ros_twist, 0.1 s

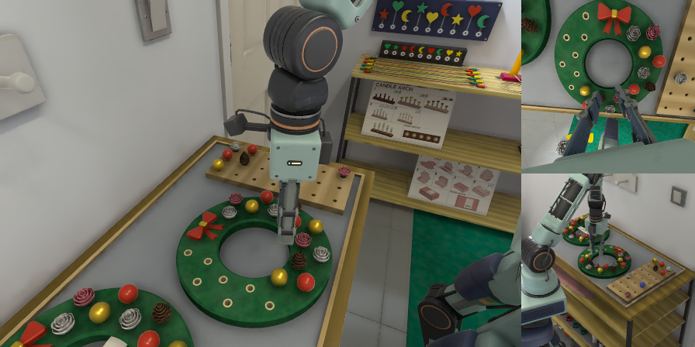R 377 293 107, 1 0 -100, 63 -77 0, 35. Base. Camera 173 592 471, 53 -61 -59, -75 -66 1

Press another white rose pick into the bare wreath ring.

twist: {linear: {x: 0.111, y: -0.178, z: 0.002}, angular: {x: 0.01, y: 0.01, z: 0.12}}
gripper: {position: 0.035}
cmd_vel: {linear: {x: 0.000, y: 0.000}, angular: {z: 0.00}}
